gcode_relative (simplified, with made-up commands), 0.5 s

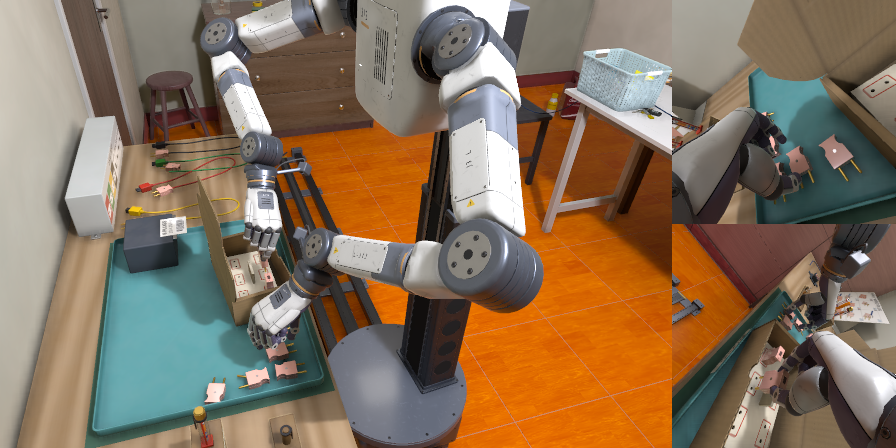R 384 16 94, 28 3 -96, 1 100 3, 8, tips 16 31 124, 16 61 126, 7 45 63, -10 42 56, -22 42 51. L 415 228 50, 0 0 -100, -100 -3 0, 29, tips 15 -16 124, 15 -77 125, 6 -43 74, -10 -40 66, -22 -39 59. Base. Camera 540 865 792, -29 -75 -59, -94 35 1

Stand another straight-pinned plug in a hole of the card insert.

T1 G91 G1 X0.2 Y1.0 Z-6.1 A0.9 B-1.9 C-1.5 S0.0
T1 M100 (thumb) 1.5 -0.5 -0.1
T1 M100 (ring) 0.4 1.1 -0.6
T2 G91 G1 X0.7 Y0.6 Z-6.0 A0.1 B0.1 C0.2 S28.8
